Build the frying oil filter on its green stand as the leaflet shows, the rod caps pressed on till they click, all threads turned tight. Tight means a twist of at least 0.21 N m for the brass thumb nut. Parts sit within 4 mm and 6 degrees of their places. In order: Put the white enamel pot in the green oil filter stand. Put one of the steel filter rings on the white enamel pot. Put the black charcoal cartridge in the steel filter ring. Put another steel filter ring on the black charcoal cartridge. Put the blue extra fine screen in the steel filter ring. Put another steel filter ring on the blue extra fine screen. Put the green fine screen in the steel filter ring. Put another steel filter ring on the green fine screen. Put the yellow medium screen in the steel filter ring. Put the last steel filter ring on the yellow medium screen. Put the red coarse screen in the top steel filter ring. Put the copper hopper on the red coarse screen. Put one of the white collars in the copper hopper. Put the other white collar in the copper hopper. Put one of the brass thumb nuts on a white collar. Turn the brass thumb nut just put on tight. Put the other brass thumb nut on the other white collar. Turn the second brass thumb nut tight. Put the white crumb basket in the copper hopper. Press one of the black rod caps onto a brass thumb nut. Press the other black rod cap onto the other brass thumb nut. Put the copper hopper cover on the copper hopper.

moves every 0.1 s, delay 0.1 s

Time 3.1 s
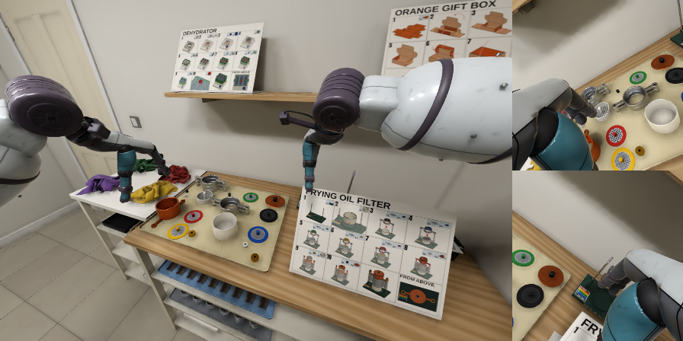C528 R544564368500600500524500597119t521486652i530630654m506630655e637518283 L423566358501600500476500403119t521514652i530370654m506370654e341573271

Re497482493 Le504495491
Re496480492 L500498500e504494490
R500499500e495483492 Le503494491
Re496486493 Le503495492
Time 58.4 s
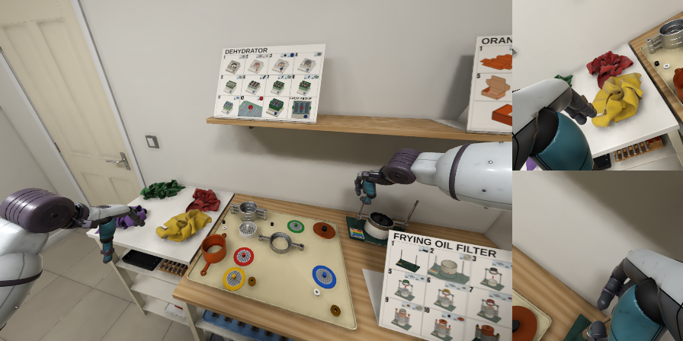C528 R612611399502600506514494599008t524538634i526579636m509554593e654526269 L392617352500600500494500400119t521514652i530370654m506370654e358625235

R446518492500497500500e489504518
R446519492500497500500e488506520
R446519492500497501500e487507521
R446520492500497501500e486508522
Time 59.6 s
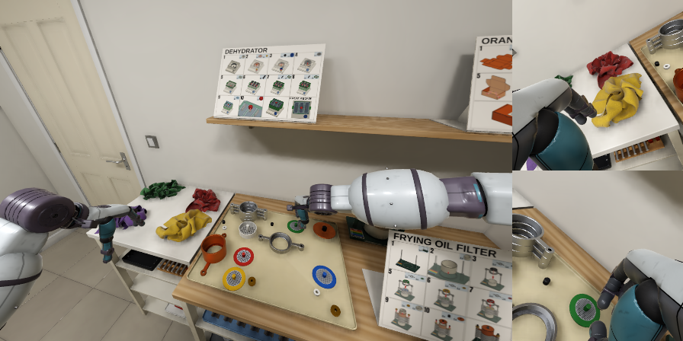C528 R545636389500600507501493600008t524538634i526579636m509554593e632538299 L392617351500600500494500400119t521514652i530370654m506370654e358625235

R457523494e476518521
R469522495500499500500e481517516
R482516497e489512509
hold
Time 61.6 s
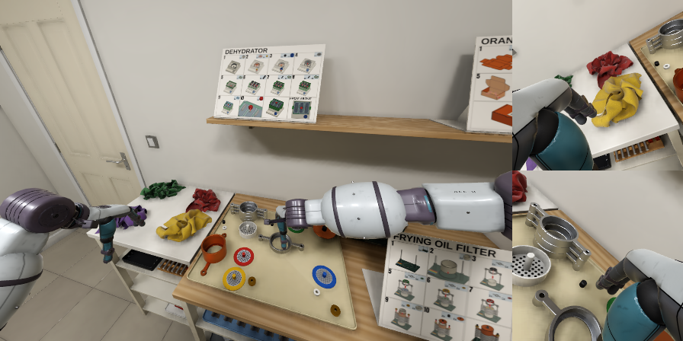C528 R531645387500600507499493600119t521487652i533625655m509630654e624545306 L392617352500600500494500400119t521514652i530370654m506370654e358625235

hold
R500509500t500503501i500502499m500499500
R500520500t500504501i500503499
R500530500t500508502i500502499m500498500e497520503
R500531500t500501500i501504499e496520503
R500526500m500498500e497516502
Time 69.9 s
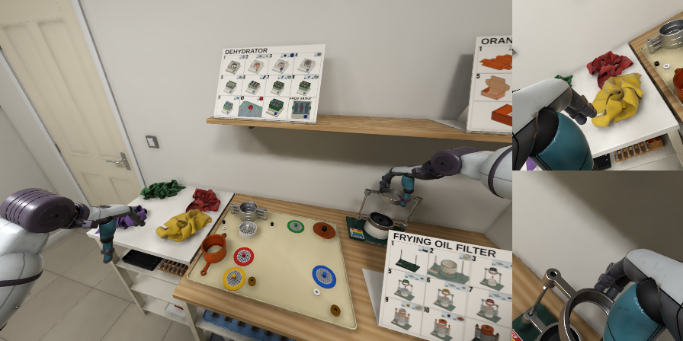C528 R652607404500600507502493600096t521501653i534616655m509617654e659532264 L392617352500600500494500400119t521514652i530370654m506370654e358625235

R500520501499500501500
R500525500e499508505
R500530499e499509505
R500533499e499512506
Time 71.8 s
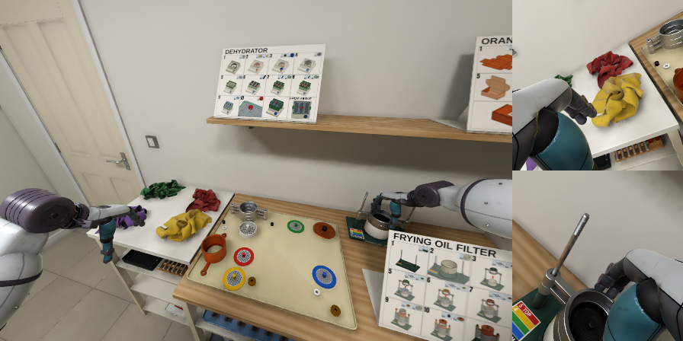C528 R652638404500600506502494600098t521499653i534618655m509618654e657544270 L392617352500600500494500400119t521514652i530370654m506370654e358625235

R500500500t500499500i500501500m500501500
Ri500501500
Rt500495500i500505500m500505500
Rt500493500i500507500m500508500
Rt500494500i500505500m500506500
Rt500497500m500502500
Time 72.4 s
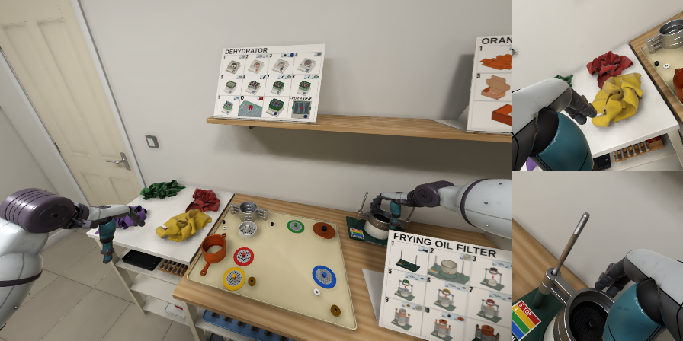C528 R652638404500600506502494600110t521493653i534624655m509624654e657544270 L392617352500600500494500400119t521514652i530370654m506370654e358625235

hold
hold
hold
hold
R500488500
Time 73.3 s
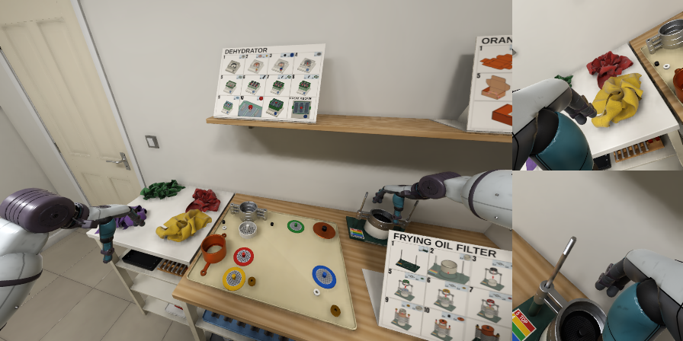C528 R651624404500600506502494600104t521496653i534620655m509620654e658537266 L392617352500600501494501400119t521514652i530370654m506370654e358625236

R485445490t500510500i500491500m500490501e505474484
R478449484t500510500i500490500m500489500e506474480
R471453480t500510500i500490500m500489500e506475478
R463463474499501500500t500511500i500490500m500489500e505477479
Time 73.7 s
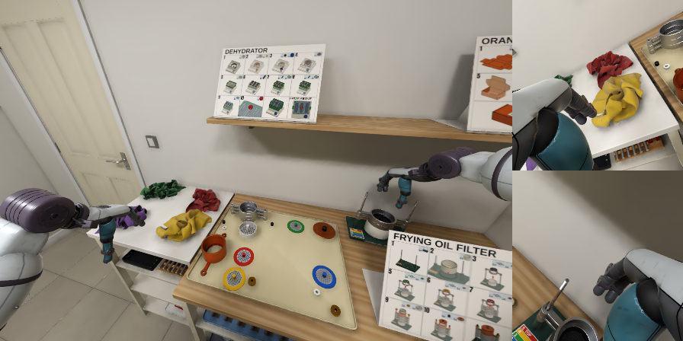C528 R644605399500600506502494600081t521507653i534609655m509608655e660529261 L392617352500600500494501400119t521514652i530370654m506370654e358625235

R458471470499503500500t500510500i500490500m500489500
R454479468499504500500t500509500i500489500m500489500
R452488467498504500500t500509500i500489500m500489500
R451496466498504500500t500509500i500489500m500489500e502490488
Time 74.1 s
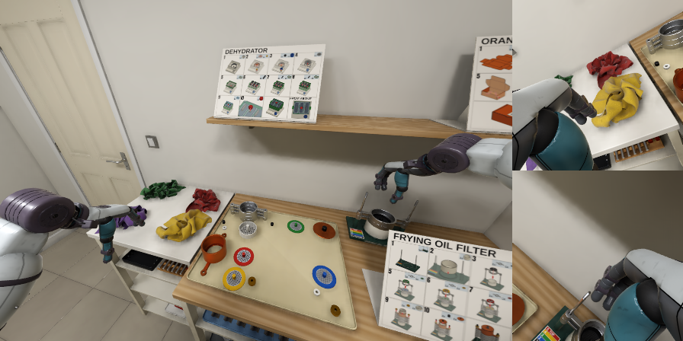C528 R625594386501600506507494600052t521520653i534593655m509592655e662521251 L392617352500600500494500400119t521514652i530370654m506370654e358625235

R451500466t500509500m500494500e501492491
R451505466499503501500t500510500i500494500m500494500e500494494
R451508467499503501500t500501499i500497499m500497499e499497499
R452514467498504501500t501508498i499492499m500492498e498498504
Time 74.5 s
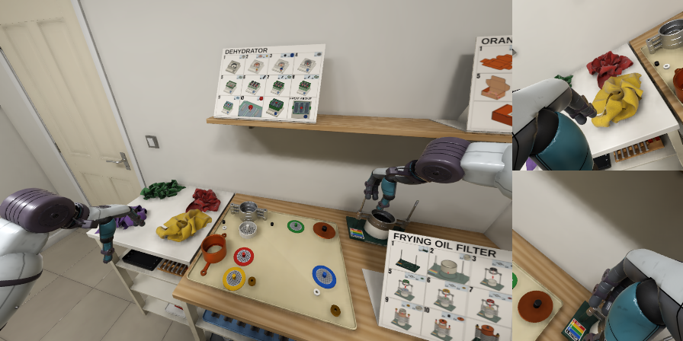C528 R608595374501600505511495599034t521530654i534585655m509584655e663519248 L392617352500600501494501400119t521514652i530370654m506370654e358625236

R453521468498504500500t500501500i500498500m500499500e497501510
R456527470499503500500t500502500e496504513
R459532472499503500500t500501500i500499500m501500500e496507516
R464539475t501509498i499495499m500495498e495512520
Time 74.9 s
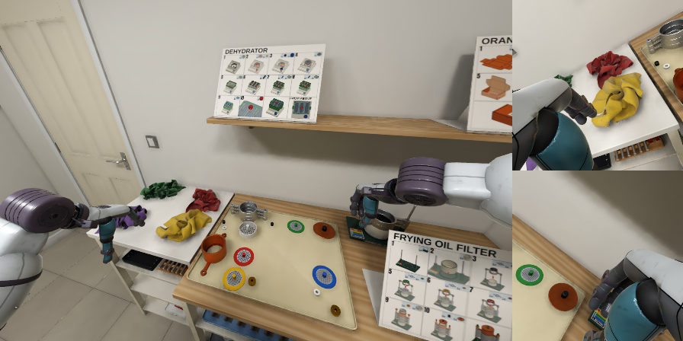C528 R588605359501600504517496598028t522533653i534582655m509582654e662520252 L392617352500600501494501400119t521514652i530370654m506370654e358625236

R469546478t500501501i500501500m500501500e495517523
R475551483e495522523
R481555487t499496501e495526522
R486555491i500501500e496528520
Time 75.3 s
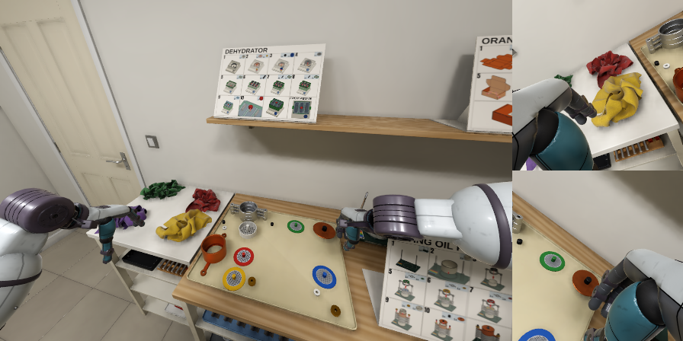C528 R578622352501600503518497598027t522535653i533582654m509582654e660525259 L392617351500600500494500400119t521514652i530370654m506370654e358625235

R491555493e496531518
R495547495e499535511
R498533498e502533502
R500518499e503522498
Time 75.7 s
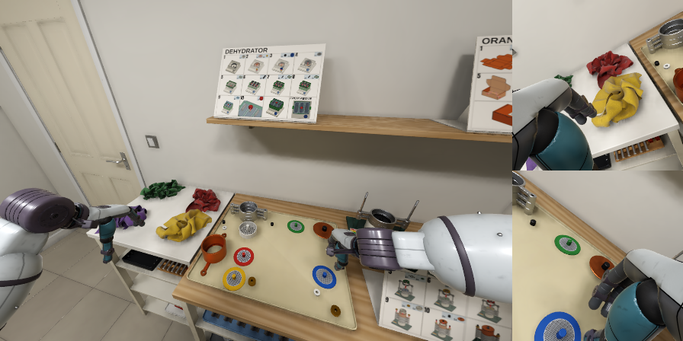C528 R575642350501600503518497598029t522534653i533582654m509582654e658537266 L392617352500600500494500400119t521514652i530370654m506370654e358625235

hold
hold
hold
hold
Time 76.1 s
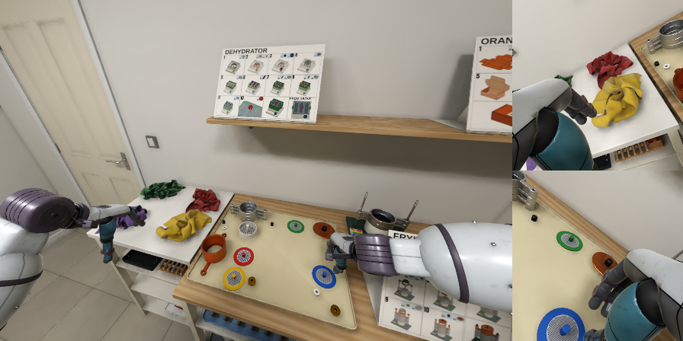C528 R575645350501600503517497598029t522534653i533582654m509582654e659543266 L392617352500600501494501400119t521514652i530370654m506370654e358625236

R497511501
R493521502
R490530502e492518516
R489530503e491518516
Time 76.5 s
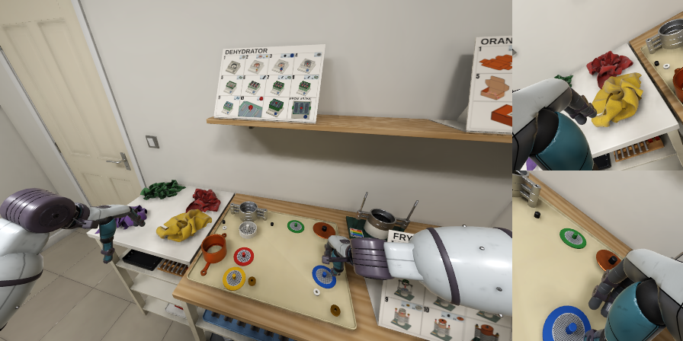C528 R573650350501600503518497598029t522534653i533582654m509582654e658546268 L392617352500600500494500400119t521514652i530370654m506370654e358625236

R491526501e493516512
R494519501501500501500e495512508
R498515500
R499513500
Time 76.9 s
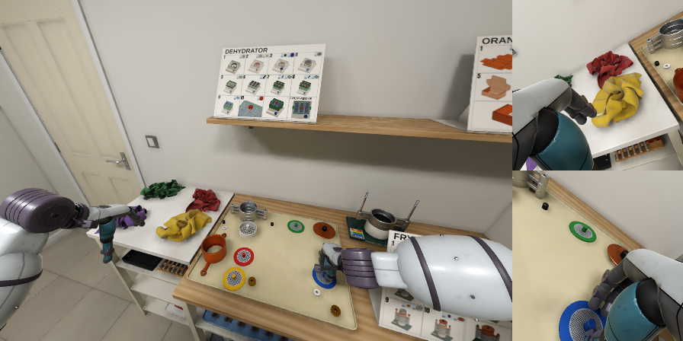C528 R570660351500600503518497598029t522534653i533582654m509582654e655552273 L392617351500600500494500400119t521514652i530370654m506370654e358625235

R499508499
hold
hold
hold
R500500500t500503500i500497500m500497500
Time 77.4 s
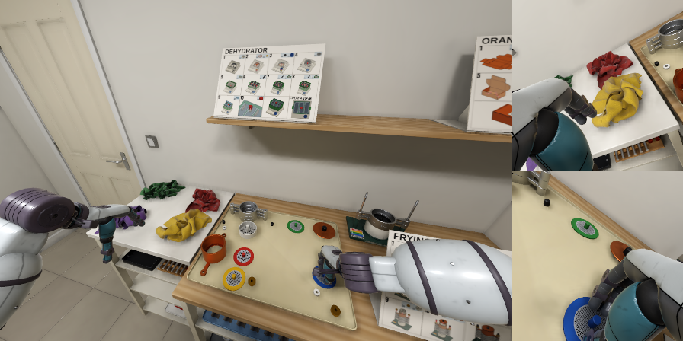C528 R570662351500600504518496598029t522534653i533582654m509582654e654554273 L392617352500600500494500400119t521514652i530370654m506370654e358625235

Rt500505500i500496500m500495500
Ri500496500m500495500
Rt500504500i500495500m500495500
Rt500504500i500496500m500495500
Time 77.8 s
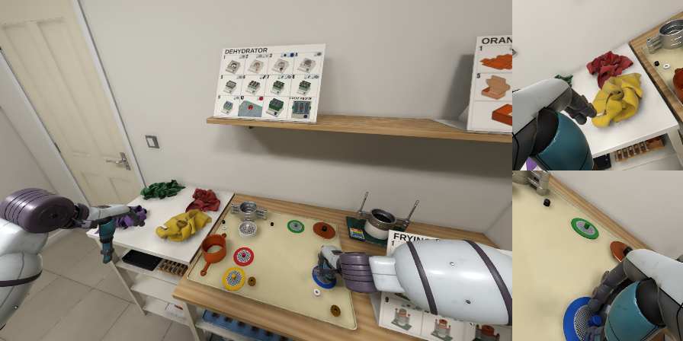C528 R570662351500600504518496598019t522538653i533578654m509578654e654554273 L392617351500600500494500400119t521514652i530370654m506370654e358625235

Rt500504500i500495500m500495500
Rt500504500i500495500m500495500
Rt500504500i500495500m500495500
Rt499504500i500495500m500495500
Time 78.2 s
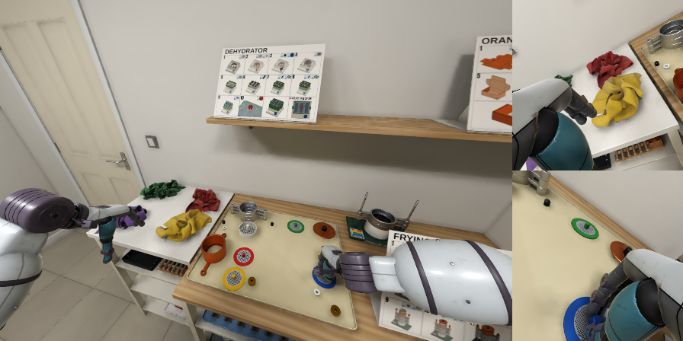C528 R570662351500600504518496598007t522543653i533571655m509570655e654554273 L392617352500600500494500400119t521514652i530370654m506370654e358625235

Rt499502500i500495500m500495500
Ri500499499m500499499
Rt501505498i499499498m500499498
Ri499499499
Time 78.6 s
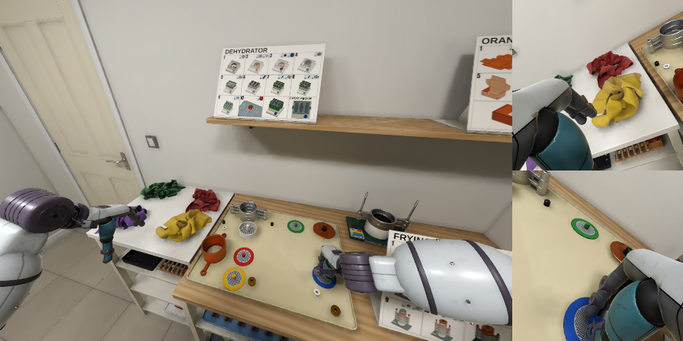C528 R570662351500600504518497598005t521544653i534570654m509569654e654554273 L392617352500600500494500400119t521514652i530370654m506370654e358625235

Rt501503499i500499500
Ri500498500
hold
Rt500503499m500499500
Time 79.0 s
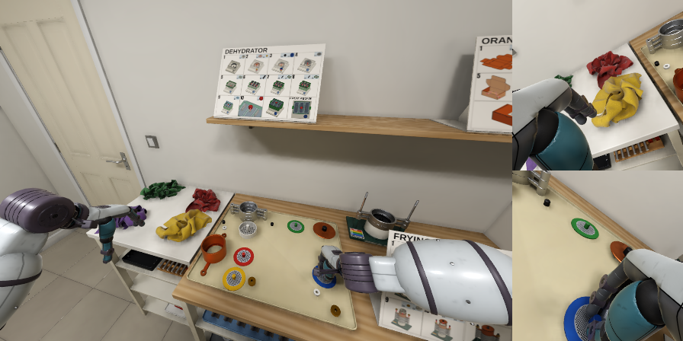C528 R570662351500600504518496598005t522544653i534570655m509569654e654554273 L392617351500600500494500400119t521514652i530370654m506370654e358625235

R500498500
R502489501
R505477503
R513465509m500498499e507475489
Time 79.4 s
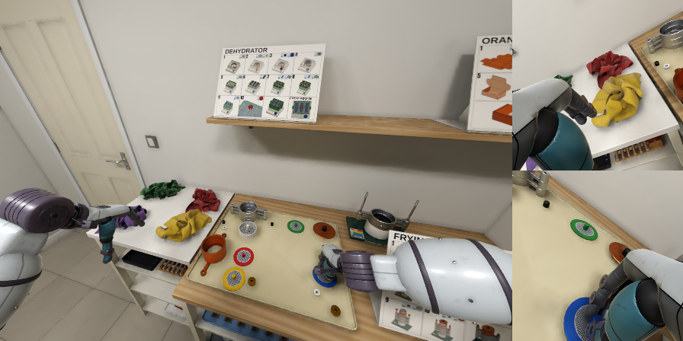C528 R570660351500600504518496598005t522545653i534570655m509569654e655553273 L392617351500600500494500400119t521514652i530370654m506370654e358625235

R522459514e508469485
R529456519t500504499e509468481
R532456521499501500500i499497499e509472479
R533458522e508474481
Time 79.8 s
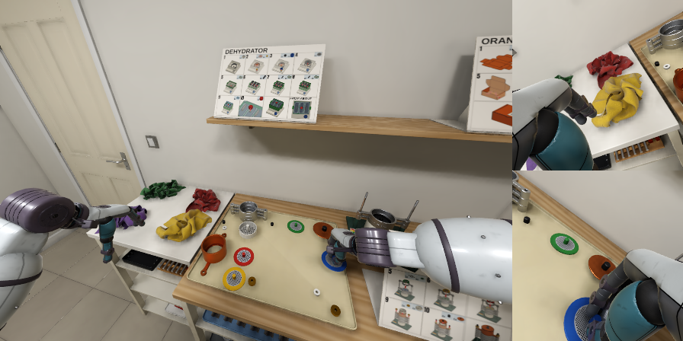C528 R579644357500600504518496598005t522545653i534570655m509569654e658543267 L392617352500600501494501400119t521514652i530370654m506370654e358625235

R534458522500501500500e507476481
R535460522e506479482
R536459524e504480484
R538463524500501499500e503482487
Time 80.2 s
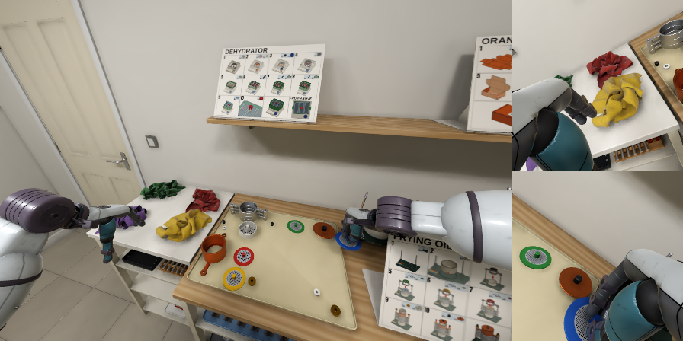C528 R595625367500600504519497598004t522545653i533570655m509569654e662531258 L392617352500600501494501400119t521514652i530370654m506370654e358625236

R540468525e502486490
R543473528500501500500e501490493
R544479529500501500500e500493497
R547488530e499497502
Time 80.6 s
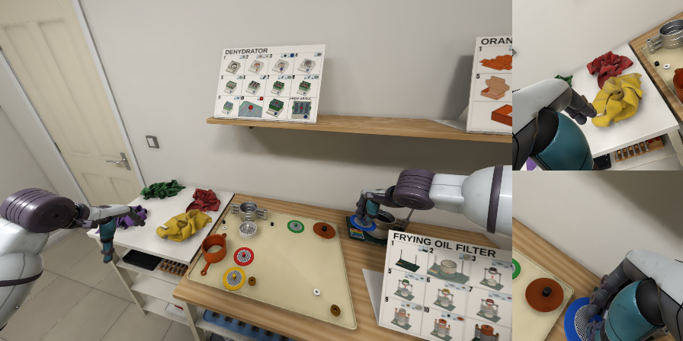C528 R611614378500600503520497598004t522545653i533570655m509569654e662527255 L392617352500600501494501400119t521514652i530370654m506370654e358625236

R547496531e498501506
R548506531501501500500e497505510
R547512530e495507514
R546521529
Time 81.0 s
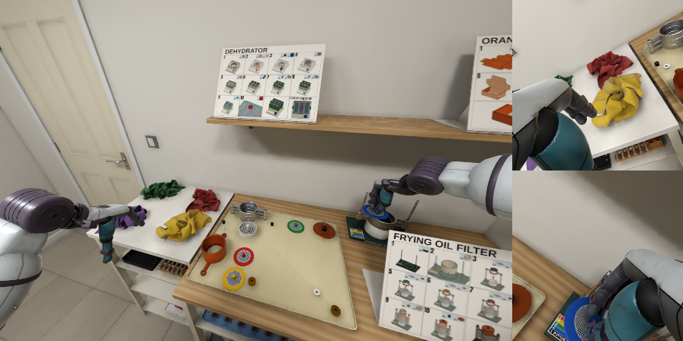C528 R628614389500600503521497598004t522545653i533570655m509569654e661527257 L392617351500600501494501400119t521514652i530370654m506370654e358625235

R544522529501501499500
R542527527
R538528525
R529526518501501500500e493516517
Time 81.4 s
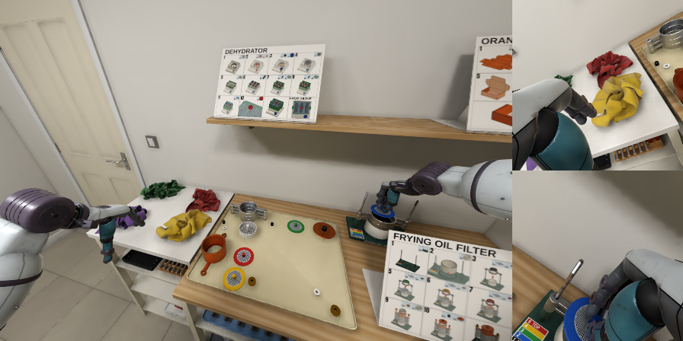C528 R647624402500600503521497598004t522545653i533570655m509569654e658535267 L392617352500600500494500400119t521514652i530370654m506370654e358625235

R518522511e494512513
R507513505
R502506501
hold
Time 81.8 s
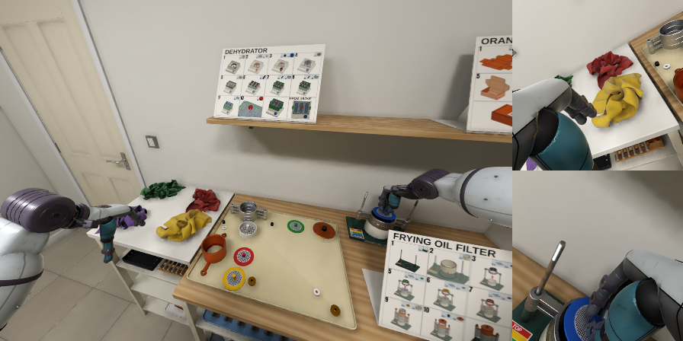C528 R652630405500600504522497597004t522545653i533570655m509569654e656538270 L392617352500600500494500400119t521514652i530370654m506370654e358625236

hold
hold
hold
hold
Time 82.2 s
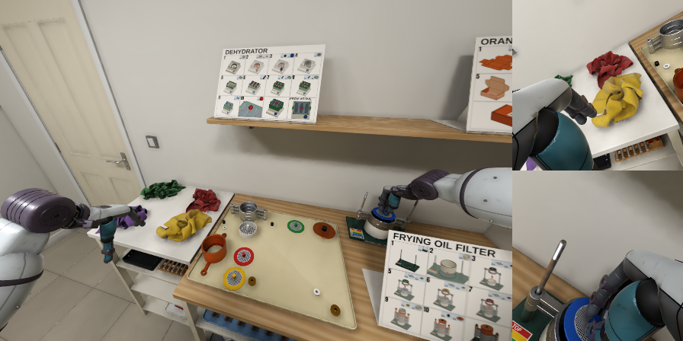C528 R652631405500600504522496597004t522545653i533570655m509569654e656538270 L392617352500600500494500400119t521514652i530370654m506370654e358625236

R499505499501500500500
R499510498503500500500
R499514498
R500512499
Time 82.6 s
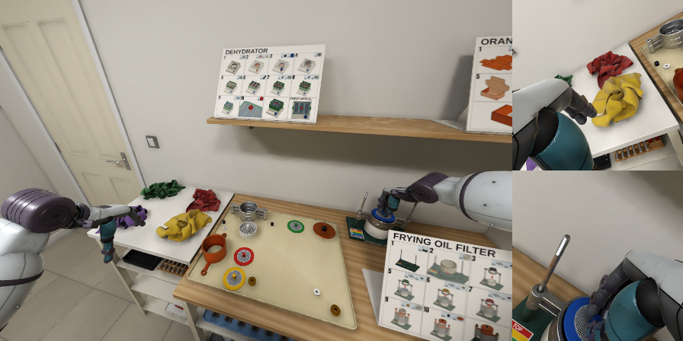C528 R652633405500600506522494597004t522545653i533570655m509569654e656539270 L392618352500600500494500400119t521514652i530370654m506370654e359625236

R500511501
R500510500
R500507500
R500502500
